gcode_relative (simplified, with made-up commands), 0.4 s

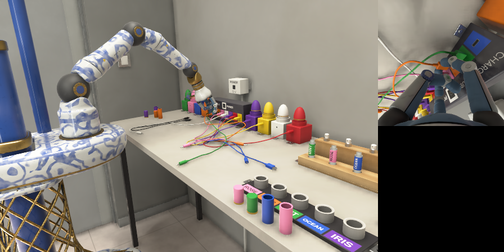R 708 86 52, 40 -7 -91, 91 -4 40, 20, tips 0 28 103, 12 0 143, -14 2 144. Base. Camera -63 -1060 360, 47 85 -26, 86 -50 -7

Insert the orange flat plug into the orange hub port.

G91 G1 X2.9 Y0.3 Z-1.5 A0.0 B0.0 C0.0 S5.3
